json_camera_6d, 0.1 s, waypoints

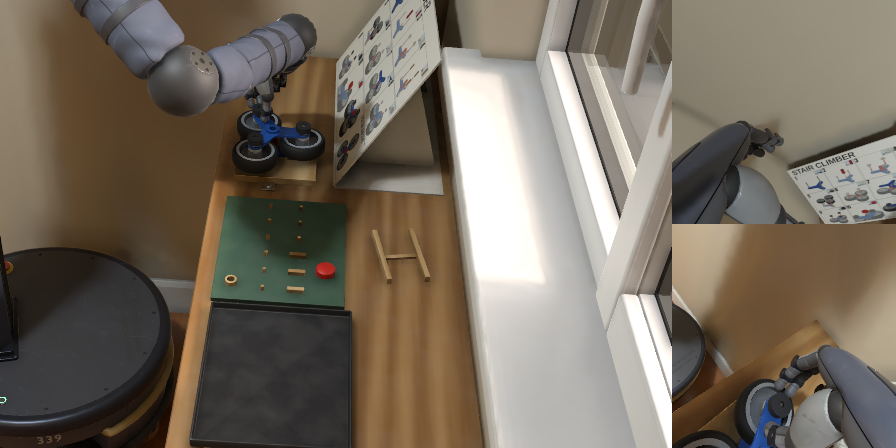R -134 -205 1802, -8 78 62, -37 -60 71, 35, tips 15 21 124, 23 72 126, 6 71 125, -10 41 64, -22 40 57. L 62 -645 1608, -8 78 63, -97 9 -24, 96, tips 15 12 123, 21 -106 124, 4 -106 125, -13 -107 122, -28 -104 102. Camera 1815, 8 -78 -63
{"right": {"position": [-0.134, -0.205, 1.802], "rotation": [-0.927, 0.173, -0.332, -0.366, -0.604, 0.708], "gripper": 0.035, "thumb": [0.015, 0.021, 0.124], "index": [0.023, 0.072, 0.126], "middle": [0.006, 0.071, 0.125], "ring": [-0.010, 0.041, 0.064], "little": [-0.022, 0.040, 0.057]}, "left": {"position": [0.062, -0.645, 1.608], "rotation": [0.242, 0.625, -0.742, -0.967, 0.093, -0.237], "gripper": 0.096, "thumb": [0.015, 0.012, 0.123], "index": [0.021, -0.106, 0.124], "middle": [0.004, -0.106, 0.125], "ring": [-0.013, -0.107, 0.122], "little": [-0.028, -0.104, 0.102]}}

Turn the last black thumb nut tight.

{"right": {"position": [-0.134, -0.206, 1.801], "rotation": [-0.702, 0.403, -0.587, -0.708, -0.484, 0.515], "gripper": 0.036, "thumb": [0.015, 0.021, 0.124], "index": [0.023, 0.072, 0.126], "middle": [0.006, 0.071, 0.125], "ring": [-0.010, 0.041, 0.065], "little": [-0.022, 0.040, 0.059]}, "left": {"position": [0.062, -0.644, 1.608], "rotation": [0.242, 0.625, -0.742, -0.967, 0.093, -0.237], "gripper": 0.096, "thumb": [0.015, 0.012, 0.123], "index": [0.021, -0.106, 0.124], "middle": [0.004, -0.106, 0.125], "ring": [-0.013, -0.107, 0.122], "little": [-0.028, -0.104, 0.102]}}
